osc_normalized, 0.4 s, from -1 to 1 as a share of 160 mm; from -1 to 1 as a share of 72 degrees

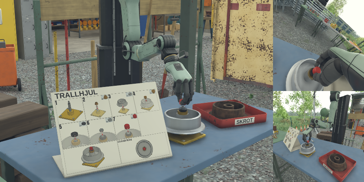R 581 103 165, 0 0 -100, 99 13 -1, 19, tips 20 38 148, 32 77 150, 8 75 149, -13 52 68. Base. Camera 2029 -529 614, -93 27 -25, 28 96 0

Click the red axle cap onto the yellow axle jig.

[0.046, -0.009, 0.006, 0.000, -0.002, 0.041, 0.93, 0.000, 0.000, 0.000, 0.000, 0.000, 0.000, 0.000, 0.000, 0.000, 0.000, 0.000, 0.000, 0.000, 0.000, 0.000]
